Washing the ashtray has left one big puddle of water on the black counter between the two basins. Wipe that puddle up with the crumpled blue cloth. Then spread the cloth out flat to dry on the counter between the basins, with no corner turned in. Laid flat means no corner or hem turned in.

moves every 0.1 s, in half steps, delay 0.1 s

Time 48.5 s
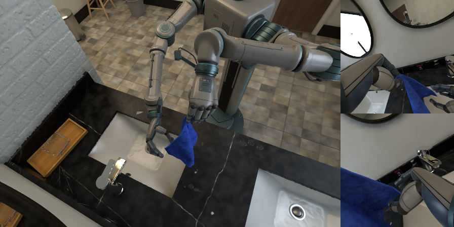C559 R484671309567531433429500430046t515517622i521578623m504578623r487579619l473578607e482640443 L506621316474592470500531595000t515460623i520447620m504452623r488453620l472450606e605601346

hold
hold
hold
hold
hold
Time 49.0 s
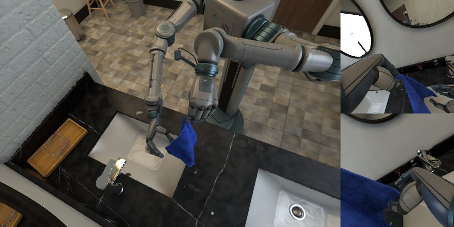C559 R484671309567531433429500430046t515517622i521578623m504578623r487579619l473578607e482640443 L506621316474592470500531595000t515460623i520447620m504452623r488453620l472450606e605601346

hold
hold
hold
hold
hold
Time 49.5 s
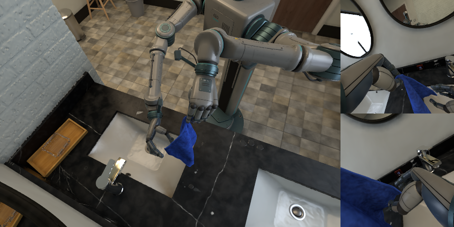C559 R484671309567531433429500430046t515517622i521578623m504578623r487579619l473578607e482640443 L506621316474592470500531595000t515460623i520447620m504452623r488453620l472450606e605601346

hold
hold
Rt500502500i500498500m500497500r500498500l499493501
Rt500505500i500495500m500495500r500495500l499488501
Ri500494500m500495500l500489501
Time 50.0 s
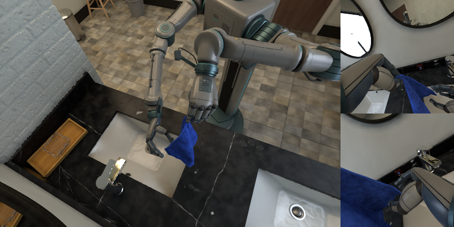C559 R484671309567531433429500430042t515519622i521576623m504576623r487577619l472572607e482640443 L506621316474592470500531595000t515460623i520447620m504452623r488453620l472450606e605601346

Rt500504500i500493500m500495500r500495500l500492500
Rt500503500i500494500m500495500r500495500l500494500
Rt500504500i500494500m500495500r500495500l500495500
Rt500504500i500494500m500495500r500495500l500496500
Rt500504500i500493499m500495500r500495500l500496500
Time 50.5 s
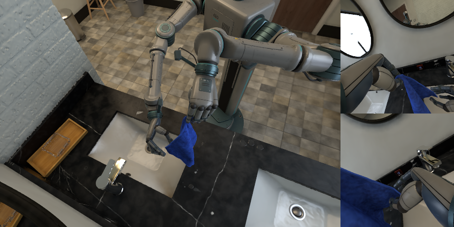C559 R484671309567531433429500430027t515525622i521566623m504568623r487569619l472561608e482640443 L506621316474592470500531595000t515460623i520447620m504452623r488453620l472450606e605601346

Rt500504500i500494499m500495500r500495500l500495500
Rt500504500i500495499m500495500r500495500
Rt500505500i500498500m500495500r500495500l501495499
Rt500505500m500495500r500495500
Rt500505500i500499500m500494500r500495500
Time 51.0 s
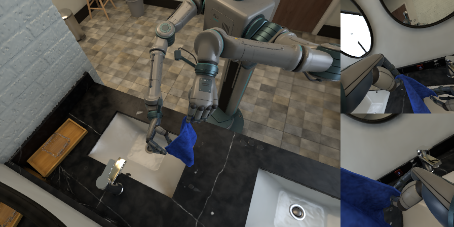C559 R484671309567531433429500430014t515531622i521560622m504560623r487561619l473554607e482640443 L506621316474592470500531595000t515460623i520447620m504452623r488453620l472450606e605601346

Rt500505500i500496499m500494500r500495500
Rt500505500i500496499m500494500r500495500
Rt500505500i500496499m500494500r500495500
Rt500505500m500494500r500495500
Rt500505500i500498500m500495500r500495500l500505501
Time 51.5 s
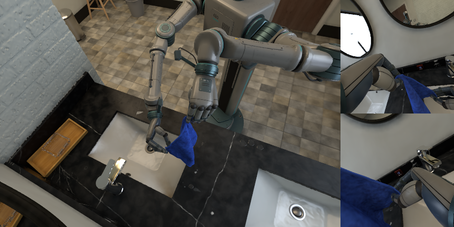C559 R484671309567531433429500430000t515538622i521555621m504551623r487553619l473554607e482640443 L506621316474592470500531595000t515460623i520447620m504452623r488453620l472450606e605601346

Rt500505500i500497499r500495500
Rt500506500r500496500
Rt499507499i500497499
Rt499503499i500498500
hold
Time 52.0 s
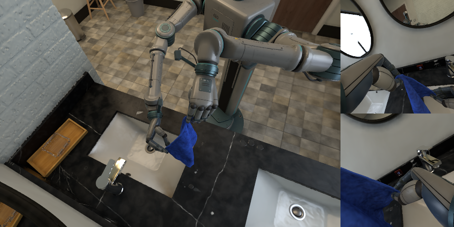C559 R484671309567531433429500430000t515539624i521554621m504551625r487548619l473559608e482640443 L506621316474592470500531595000t515460623i520447620m504452623r488453620l472450606e605601346

hold
Ri500496498
Ri500495499
Ri500497499
Ri500499500
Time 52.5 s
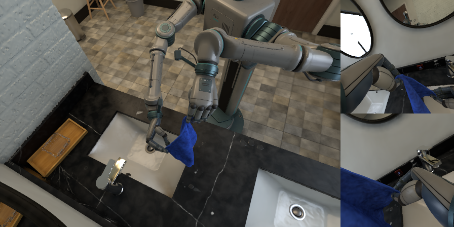C559 R484671309567531433429500430000t515538623i522553620m504550624r487548619l473559608e482640443 L506621316474592470500531595000t515460623i520447620m504452623r488453620l472450606e605601346

Rt500505498i499498499m500497498l500499500
Rt502520491i499492497m501493496l500498500
Rt504533482i498484493m501489494l500498500
Rt506540475i498480490m502486492l500498500
Rl500498500 L502500499
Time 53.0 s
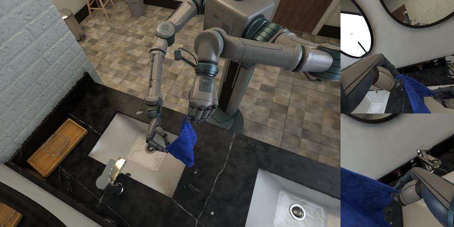C559 R484671309567531433429500430000t516540623i523552620m505550624r487548619l472557607e482640443 L506621316474592470500531595000t515460623i520447620m504452623r488453620l472450606e605601346

R501482497499500503500 L525496482501506497500
R506456493497500503500i497479490l501498500 L557492457501514493500
R509440491495500504500m502489494 L575494442503516492500
R509438491496498506500l500498500 L581500440502516490500
R508444494498498505500 L575510442502518490500
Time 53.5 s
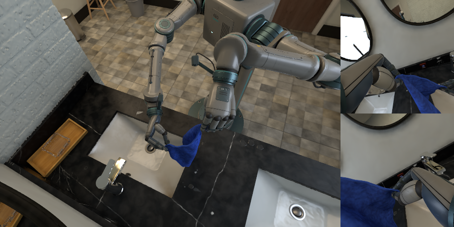C559 R485659308566532432429496429000t516541623i522553621m504547623r487548619l473554607e481633442 L520620305477594474513529595000t515460623i520447620m504452623r488453620l472450606e617614346

R507444497497500503500 L570520440502518490500
R513448494497500503500l500498500 L567532439500516491500
R518454492498500505500 L564542443500516491500
R526456489496500506500 L562550442502518490500
R533464485495498504500l501498500 L556552444501518488500
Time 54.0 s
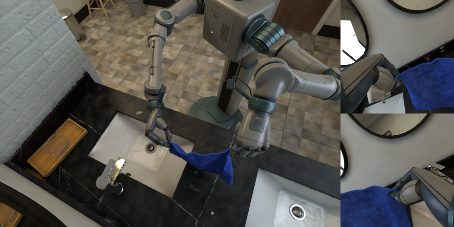C559 R489646306565533431430491430000t516541623i522553621m504547623r487548619l472552607e482623442 L539630289481596480531525592000t515460623i520448620m504452623r488453620l472450606e627632349

R541472479495498504500 L556550444501520488500
R546478471496500506500 L559542445501522488500e515524513
R551486466496500506500 L558528448501522488500t506460474e514510511
R547492468496500506500 L553516457501520488500
R534496474495500504500 L540508467502516490500
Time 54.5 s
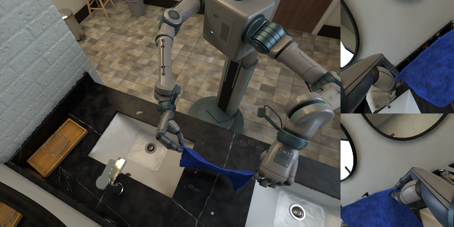C559 R502641298564534431431485429000t516541623i522553621m504547623r487548619l473550606e492622435 L554639274488598485551519584000t515460623i520448620m504453623r488453620l472450606e631639352

R520498482 L526502480501510493500
R511500491498500501500 L513500490498506496500
hold
L500498500500500500500
R500500500
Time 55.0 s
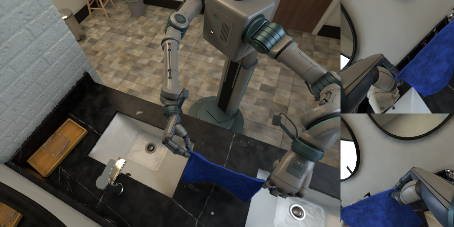C559 R505640296563533430431483430000t516541623i522553621m504547623r487548619l473550606e496624432 L558640271490598485556517581000t515460623i520448620m504453623r488453620l472450606e631638352

hold
L500500500
hold
hold
hold
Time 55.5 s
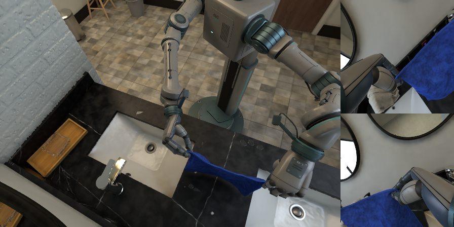C559 R505640296563533430431483430000t516541623i522553621m504547623r487548619l473550606e496624432 L558640271490598486556517581000t515460623i520448620m504453623r488453620l472450606e631638352

hold
hold
hold
hold
hold
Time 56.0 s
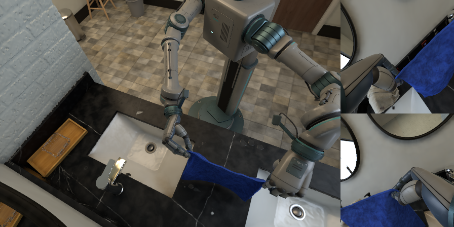C559 R505640296563533430431483430000t516541623i522553621m504547623r487548619l473550606e496624432 L558640271490598486556517581000t515460623i520448620m504453623r488453620l472450606e631638352

hold
hold
hold
hold
hold
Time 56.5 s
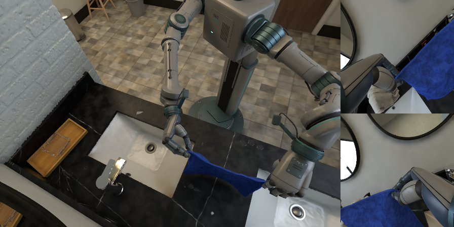C559 R505640296563533430431483430000t516541623i522553621m504547623r487548619l473550606e496624432 L558640271490598486556517581000t515460623i520448620m504453623r488453620l472450606e631638352

hold
hold
hold
hold
hold
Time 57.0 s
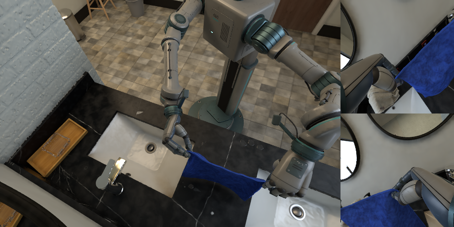C559 R505640296563533430431483430000t516541623i522553621m504547623r487548619l473550606e496624432 L558640271490598486556517581000t515460623i520448620m504453623r488453620l472450606e631638352

hold
hold
hold
hold
hold
